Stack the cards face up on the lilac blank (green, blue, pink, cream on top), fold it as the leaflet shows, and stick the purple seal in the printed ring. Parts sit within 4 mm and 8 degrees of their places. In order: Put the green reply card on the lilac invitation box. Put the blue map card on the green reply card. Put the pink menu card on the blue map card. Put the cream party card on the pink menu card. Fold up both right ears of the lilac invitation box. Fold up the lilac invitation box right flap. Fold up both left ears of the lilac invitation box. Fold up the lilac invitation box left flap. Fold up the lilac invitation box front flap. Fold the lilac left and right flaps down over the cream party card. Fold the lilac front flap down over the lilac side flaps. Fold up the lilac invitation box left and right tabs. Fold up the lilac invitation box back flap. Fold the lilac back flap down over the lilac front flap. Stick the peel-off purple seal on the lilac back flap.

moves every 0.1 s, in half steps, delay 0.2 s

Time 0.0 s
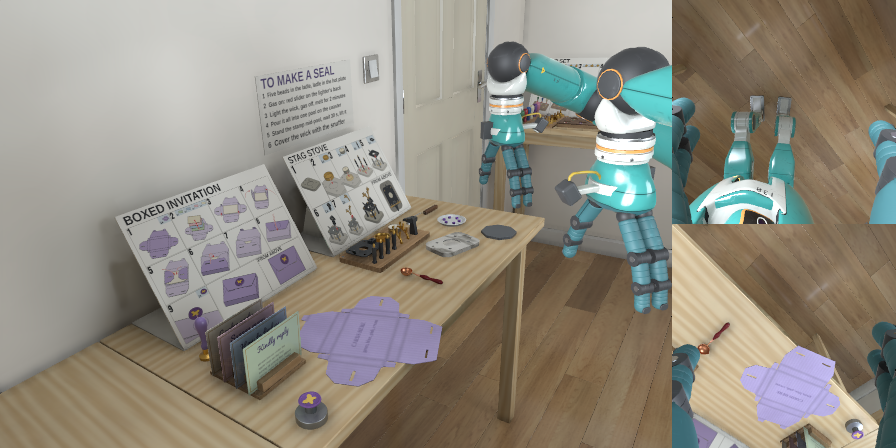C521 R575585493500600500522500403126t500425646i512574647m488574647e635552531 L581582400500600500479500598126t500575645i512426647m488426647e612533333

hold
B502499498
B508495492
B516490485
B524484477
B532479469
B538475463
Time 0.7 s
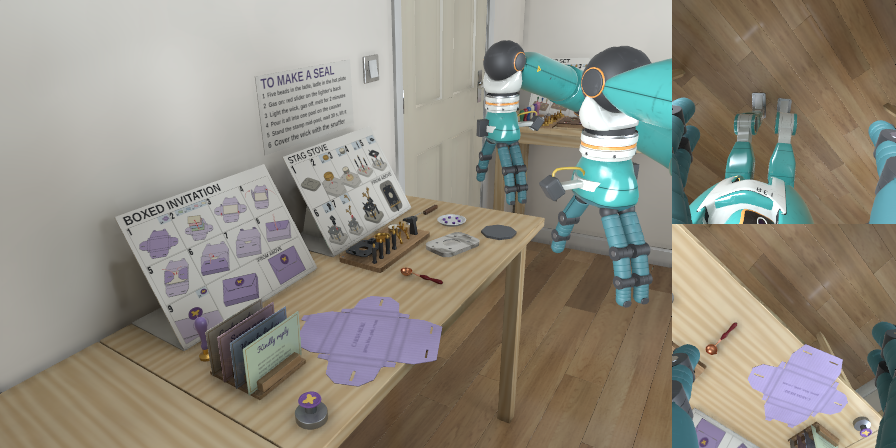C521 R573584498499600500519500402126t500425646i512574647m488574647e634552534 L577582405500600500482500598126t500575645i512426647m488426647e607533336

B543472458
B548468453
B552465449
B554463446
B555462445
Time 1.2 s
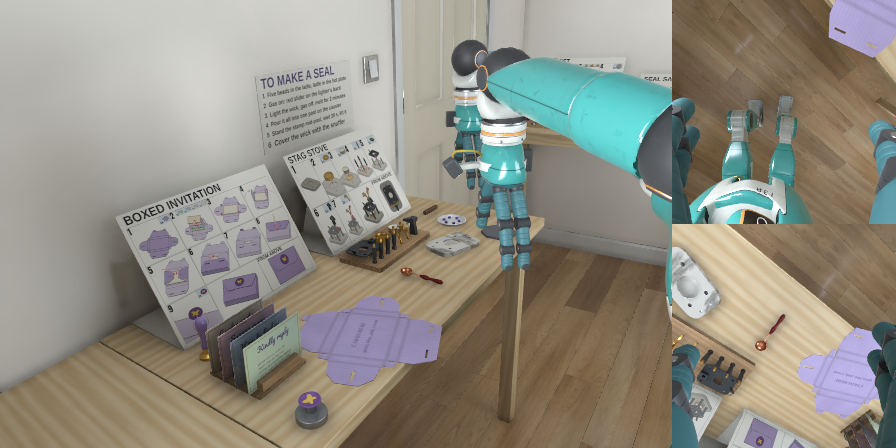C521 R564584527499600500504500400126t500425646i512574647m488574647e630552551 L552582434500600500497500600126t500575645i512426647m488426647e574533359

B556461444
B555462444
B555463445
B551465449
B548467452
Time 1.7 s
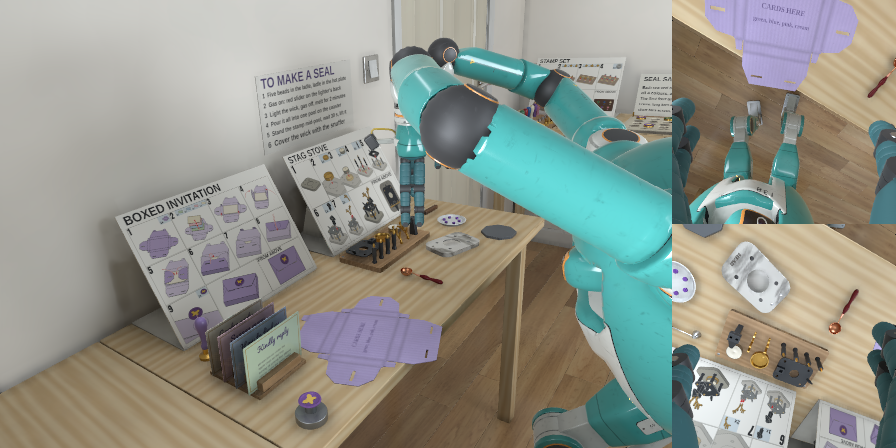C521 R559585570500600500481500402126t500425646i512574647m488574647e629552581 L526582483501600500521500598126t500575645i512426647m488426647e527533409

B544471457
B538475463
B531480469
B524485476
B517489483
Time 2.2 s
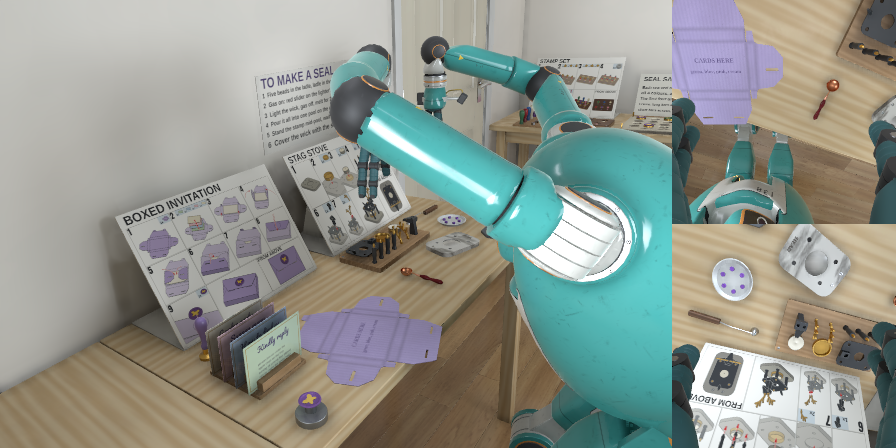C521 R560585598500600500467500406126t500425646i512574647m488574647e631552596 L516582516501600499534500594126t500575645i512426647m488426647e508533440

B509494491
hold
hold
hold
hold
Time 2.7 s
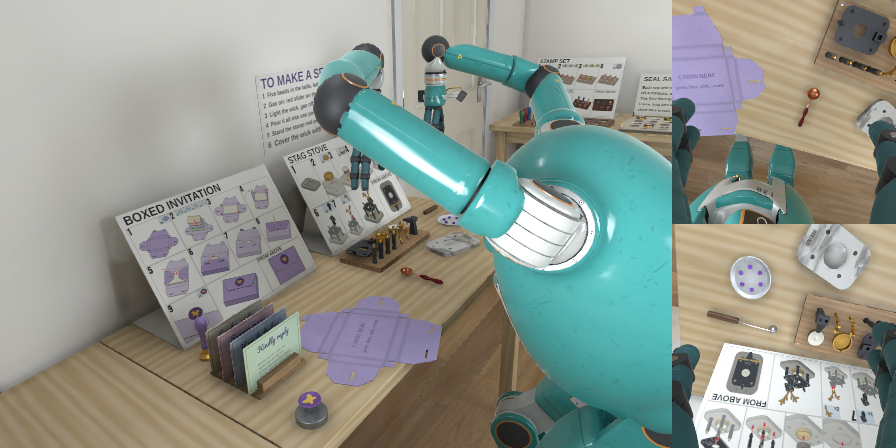C521 R562585606500600500463500407126t500425646i512574647m488574647e633552603 L514582526500600500538500592126t500575645i512426647m488426647e501533453

hold
hold
hold
hold
L502500501501500498500
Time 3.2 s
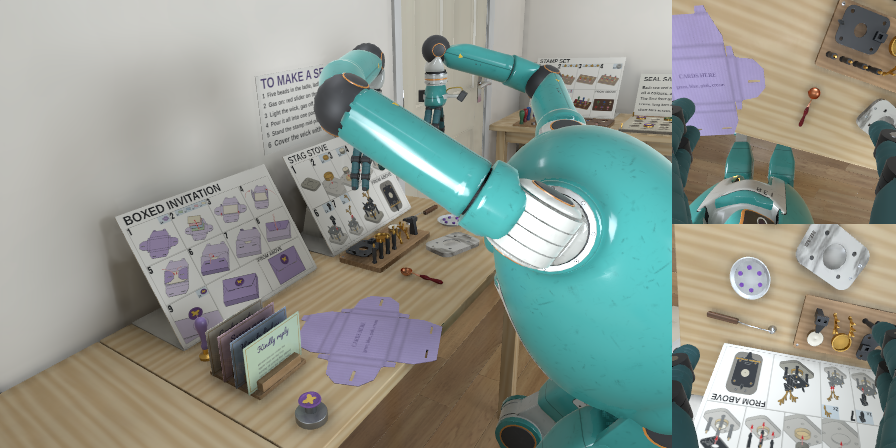C521 R563585605500600500463500407126t500425646i512574647m488574647e633552603 L514582526500600500538500592126t500575645i512426647m488426647e501533453

L505502503502500496500
L509502505506500494500
L515502506508498489500e494502490
L520502509511498483500e493500487
L526500511513498480500e490506485
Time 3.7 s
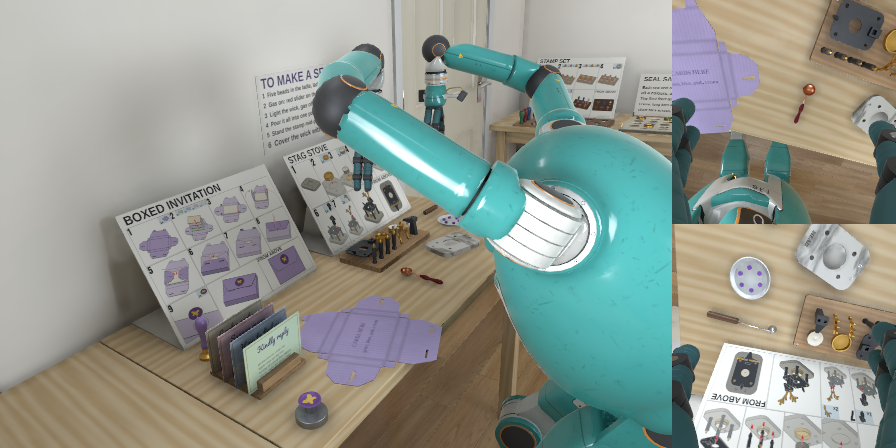C521 R562585606500600500463500407126t500425646i512574647m488574647e633552603 L516582527504600503538496592126t500575645i512426647m488426647e500534452

L531498514515496476500e487508482
L535494516518494471500e486508479
L538488518521492468500e484510474
L541484517523490465500e482512470
L542476520523488460500e482512470
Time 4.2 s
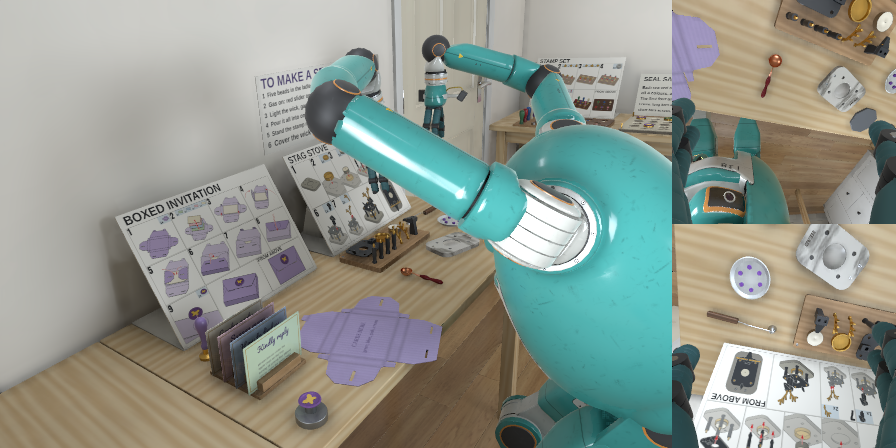C521 R562585606500600500463500407126t500425646i512574647m488574647e633552603 L525582531525595517531475592126t500575645i512426647m488426647e498535448

L541466521525484457500e481514467
L536458521524480454500e481518463
L530448520526478450500e481518458
L520440522525474448500e482518457
L508432520525470445500e483518455
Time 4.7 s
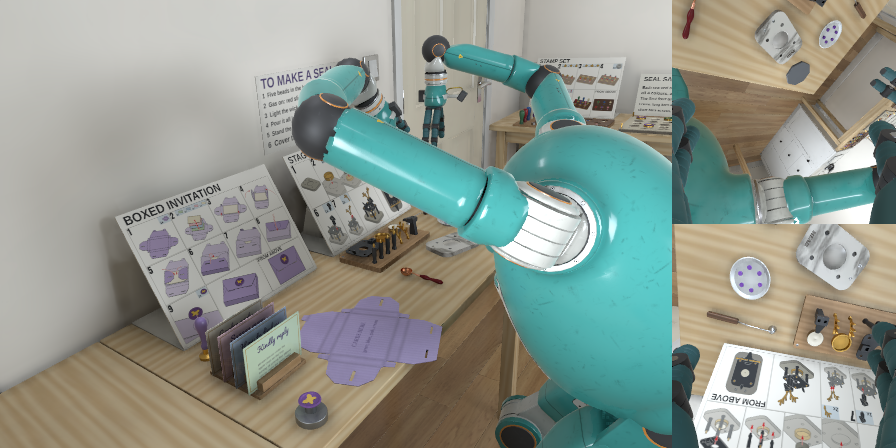C521 R563585606500600500463500407126t500425646i512574647m488574647e633552603 L537571538556568546497445584126t500575645i512426647m488426647e492539437

L492428519523466444500e482522452
L476426515521462443500e484522449
L458428512520458441500e487522448
L440436507516454440500e489524449
L422446502513450441500e491524445
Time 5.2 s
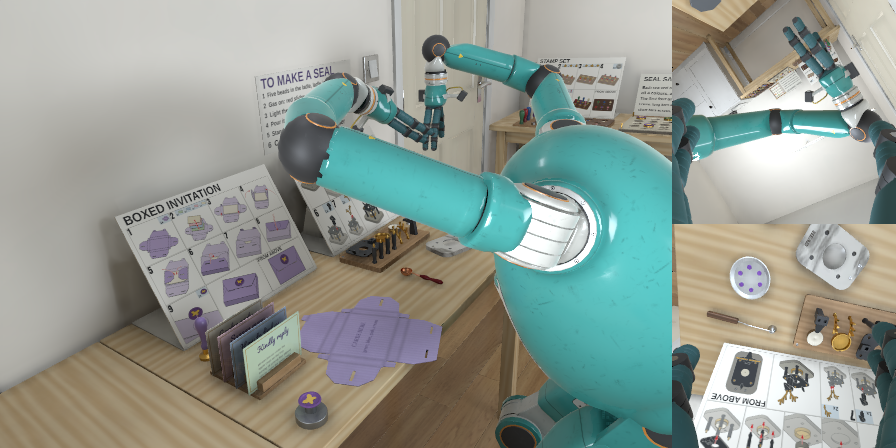C521 R563585606500600500463500407126t500425646i512574647m488574647e633552603 L533550543559523577441446561126t500575645i512426647m488426647e488544424

L408458494509448439500e493524444
L393476484505446439500
L382496476502442440500
L376514464498440440500e502520445
L376534452493440440500e504520446
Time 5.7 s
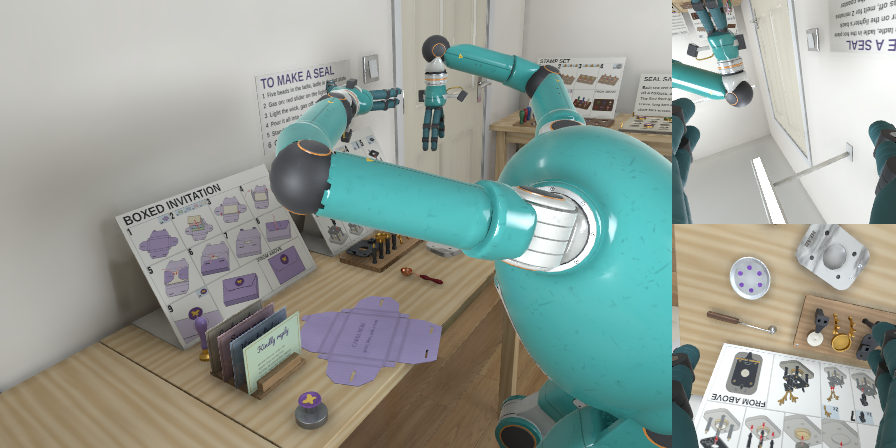C521 R562585606499600500463500407126t500425646i512574647m488574647e633552603 L505540541517494598402490516126t500575645i512426647m488426647e487549409

L374552438489438440500e506522446
L377570424485436438500e508520450
L385586410483436434500e513512450
L399594397482436432500e515510451
L414600384483436430500e515512458
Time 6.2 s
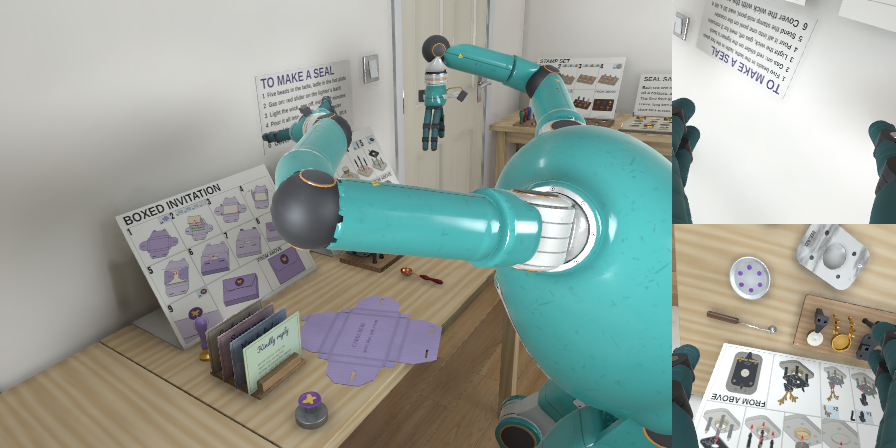C521 R562585606500600500463500407126t500425646i512574647m488574647e633552603 L474554525465509593415539464126t500575645i512426647m488426647e489554397

L438602381483438430500e514514460
L461596382482440432500e513510466
L480590383484442433500e514506469
L500578389484446437500e513506471
L514568397483452441500e512506477
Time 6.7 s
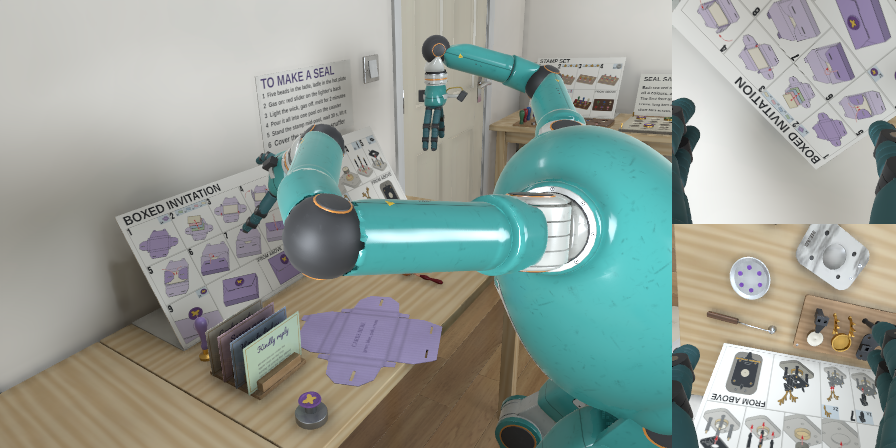C521 R562585606499600500463500407126t500425646i512574647m488574647e633552603 L456582492440555558487564425126t500575645i512426647m488426647e493558385

L527556406483456446500e510506481
L535544412485460451500e511508479
L539534421486464454500
L545526429484468458500
L545518436484474462500e508502489
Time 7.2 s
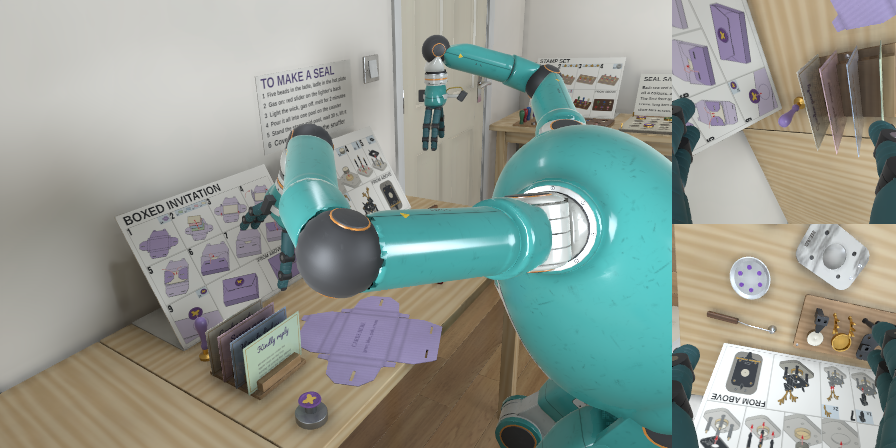C521 R562585606500600500463500407126t500425646i512574647m488574647e633552603 L463599464460588525549544425126t500575645i512426647m488426647e497559377

L543512444486478466500e508504489
L539506453488480471500e507502490
L535502460488484476500e505504491
L532500465489488478500
L526498473491490482500
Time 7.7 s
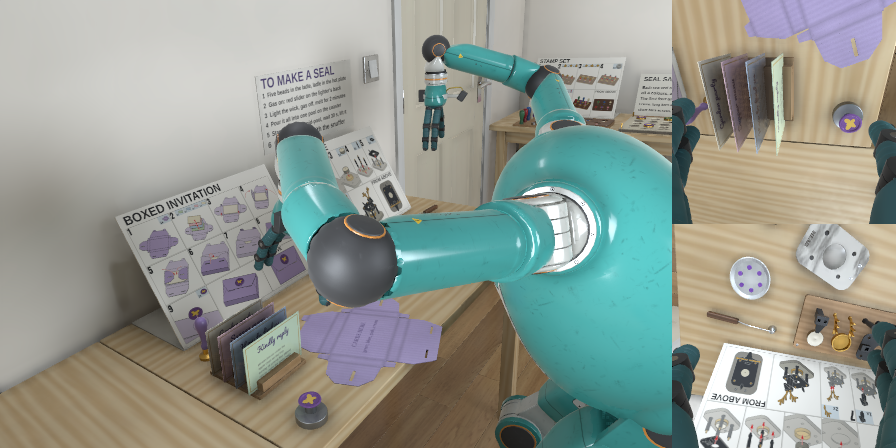C521 R562585605499600500463500407126t500425646i512574647m488574647e633552603 L476603448487599507575514435126t500575645i512426647m488426647e500560372

L519498481493492487500
L514498487495496493500
L506500492497498496500
hold
L500500500
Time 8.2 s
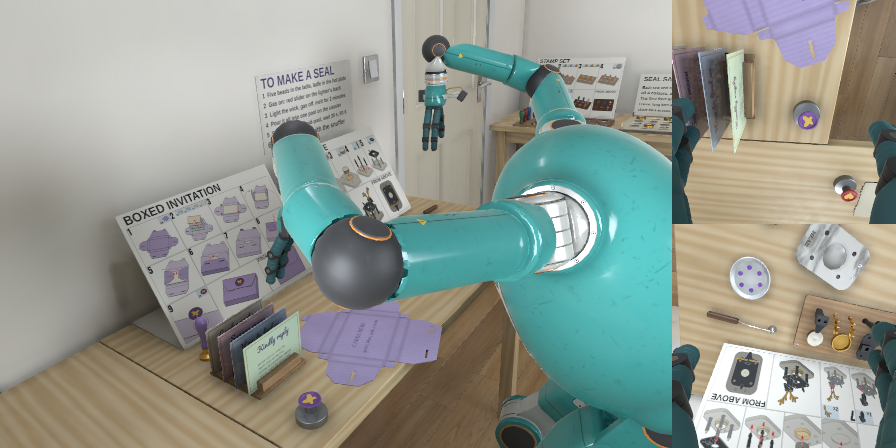C521 R562585606500600500463500407126t500425646i512574647m488574647e633552603 L482603441500600500580500440126t500575645i512426647m488426647e502559371

hold
hold
hold
hold
R499502497499498502500
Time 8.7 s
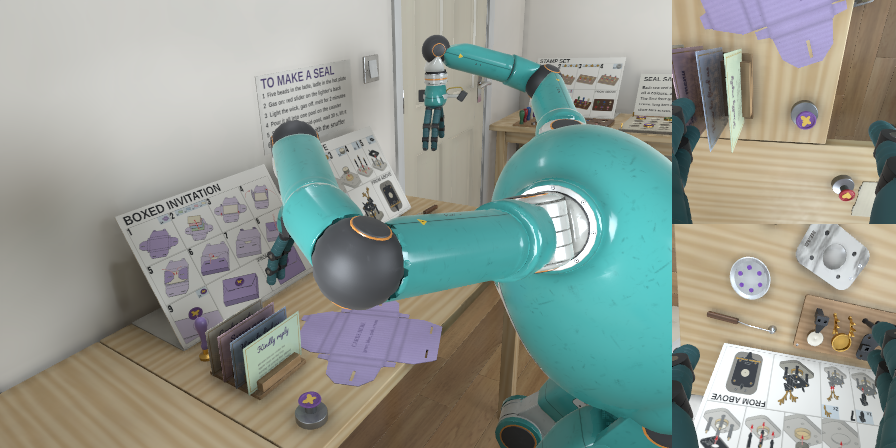C521 R562585606500600500463500407126t500425646i512574647m488574647e633552603 L482603441500600500580500440126t500575645i512426647m488426647e502559371

R496504495497496505500
R495504493494494506500
R493506492494492508500
R489508490493490510500
R489508487492488511500e509510500
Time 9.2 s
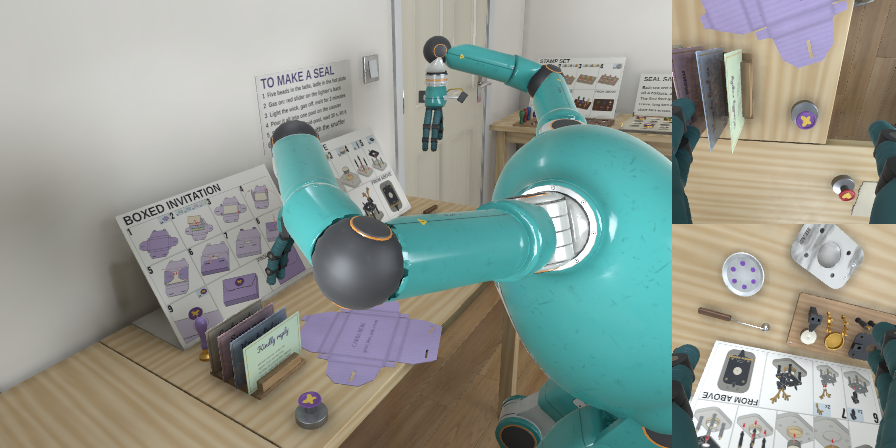C521 R561586604496600497466496406126t500425646i512574647m488574647e634552602 L482603441500600500580500440126t500575645i512426647m488426647e502559371

R486508484491486513500e511514501
R485508481489484517500e513514500
R484510478487484520500
R481510476486482522500
R479508475485482524500
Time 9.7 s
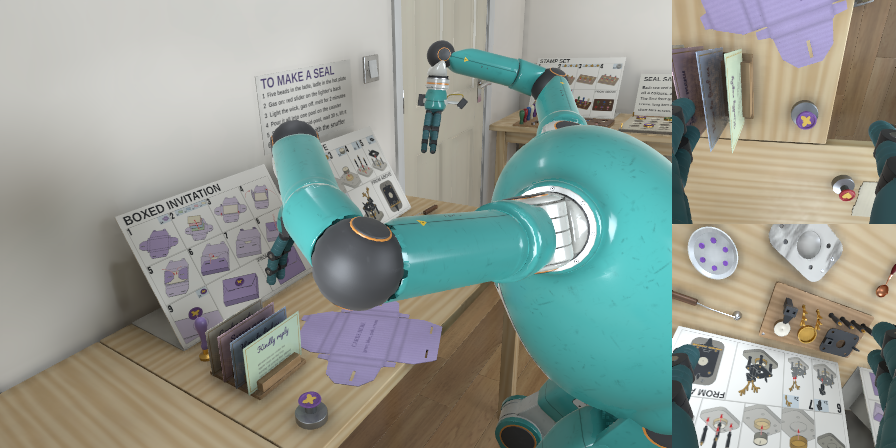C521 R558588600484598487480484403126t500425646i512574647m488574647e637554602 L482603441500600500580500440126t500575645i512426647m488426647e502560371

R476508474483482527500e518522500
R472504472482482529500e517528502
R469502468482482534500e521526500
R469500468482484538500e522526498
R468496467481486540500e521534500
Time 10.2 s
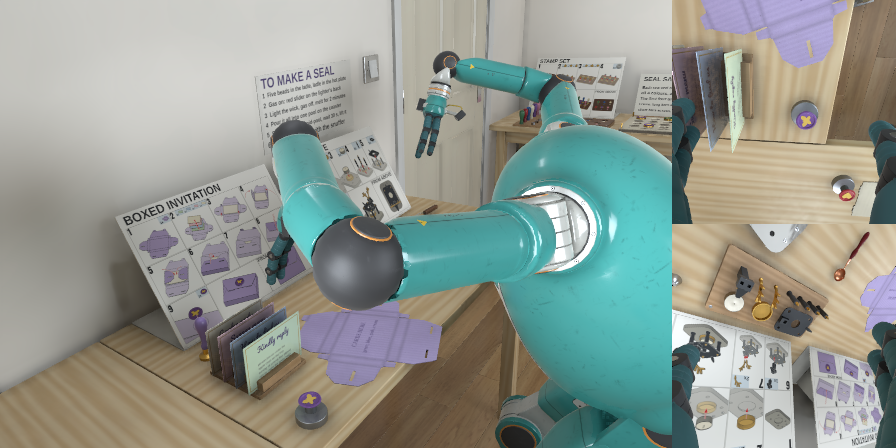C521 R550589591462586466505466406126t500425646i512574647m488574647e643560602 L482603441500600500580500440126t500575645i512426647m488426647e502560371

R463492467479486543500e515538501
R460488468478488545500e515542501
R460484472479492548500e511546501
R459480474479496548500e508550502
R456476477478498550500e503554504
